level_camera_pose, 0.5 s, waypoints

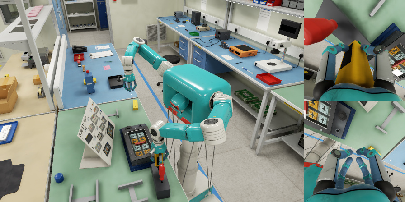R -175 762 1389, 0 100 0, 4 0 100, 17, tips 0 -15 123, 16 0 123, 0 15 123, -15 0 123. L 16 917 864, 1 100 0, -98 1 -17, 40, tips 0 29 123, 27 0 123, 0 -24 123, -27 0 123. Base. Camera 1071, -1 53 85, 100 3 0
R456691597500600500504500600017t500500500i500500500m500500500r500500500 L504729466501600500402501483040t500500500i500500500m500500500r500500500 B500500500

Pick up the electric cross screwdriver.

R456690597500600500503500600017i500500499 L504729466501600500402501483021t500468481i457500468m500541468r543500469
